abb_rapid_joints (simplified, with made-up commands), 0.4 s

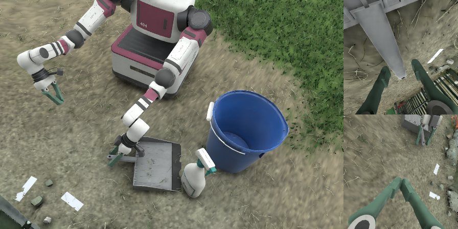R joints 42 28 73 65 -100 91, 561 -233 172, 13 60 -79, 95 17 28, 0. L joints 55 -2 27 26 -47 -66, 649 75 48, 45 -38 -80, 87 39 30, 52. Torso joints 15. Camera 1105 391 1154, -58 -12 -80, -38 91 13
T_ROB_R: MoveAbsJ [42.0,28.1,72.8,64.7,-100.1,91.1], v10, fine, tool0;
T_ROB_R: g_MoveTo 0.0;
T_ROB_L: MoveAbsJ [55.5,-2.1,27.0,26.1,-47.5,-65.7], v10, fine, tool0;
T_ROB_L: g_MoveTo 52.0;
Set_torso [15.4];

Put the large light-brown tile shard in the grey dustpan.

T_ROB_R: MoveAbsJ [42.1,28.1,72.7,64.7,-100.1,91.1], v10, fine, tool0;
T_ROB_R: g_MoveTo 0.1;
T_ROB_L: MoveAbsJ [55.0,-2.2,27.7,25.8,-47.8,-65.5], v10, fine, tool0;
T_ROB_L: g_MoveTo 12.0;
